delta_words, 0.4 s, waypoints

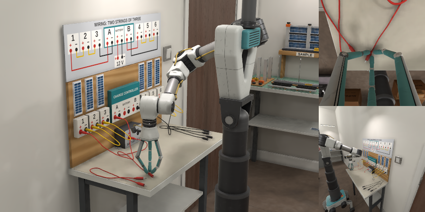R -39 810 1839, 0 100 0, 87 0 49, 12, tips 0 -13 199, 11 6 199, -11 6 199. Base. Camera 1631, 0 27 96, 100 0 0

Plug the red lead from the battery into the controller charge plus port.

R down 11 tipaway 0 close 1t500500500i498499500m502499500 B500500500
